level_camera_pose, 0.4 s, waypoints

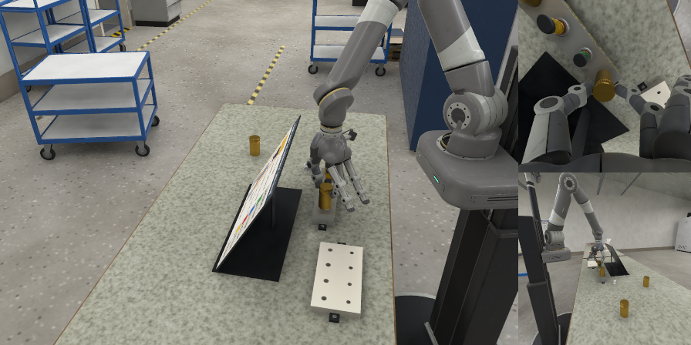R 183 734 1076, 0 100 0, 58 0 -82, 37, tips 0 -32 176, 30 121 160, 0 28 178, -30 124 157. Base. Camera 854, -1 54 84, 100 2 0
R546684519500600500558500418037t500500500i500500500m500500500r500500500 B500500500

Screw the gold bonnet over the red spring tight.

R546684519500600500541500409019t500515495i500491507m500480493r500490508
